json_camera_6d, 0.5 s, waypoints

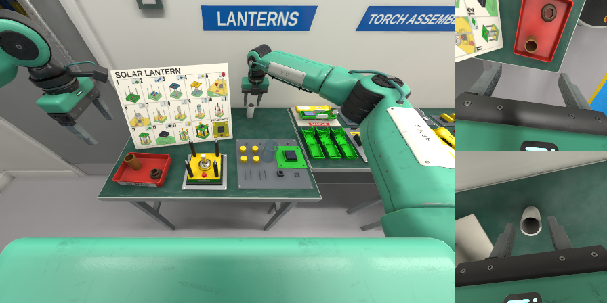R 117 -236 735, 0 52 86, 100 1 -1, 52. L -360 -68 428, 0 61 80, 1 80 -61, 90. Base. Head 0 52. Camera 513, 0 -61 -79
{"right": {"position": [0.117, -0.236, 0.735], "rotation": [0.013, -0.857, 0.515, 1.000, 0.011, -0.006], "gripper": 0.052}, "left": {"position": [-0.360, -0.068, 0.428], "rotation": [1.000, -0.006, 0.008, 0.010, 0.795, -0.607], "gripper": 0.090}, "base": [0.000, 0.000, 0.000], "head": [0.001, 0.906]}

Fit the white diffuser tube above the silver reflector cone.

{"right": {"position": [0.116, -0.219, 0.757], "rotation": [0.013, -0.858, 0.514, 1.000, 0.012, -0.006], "gripper": 0.052}, "left": {"position": [-0.360, -0.068, 0.428], "rotation": [1.000, -0.006, 0.008, 0.010, 0.795, -0.607], "gripper": 0.090}, "base": [0.000, 0.000, 0.000], "head": [0.002, 0.905]}
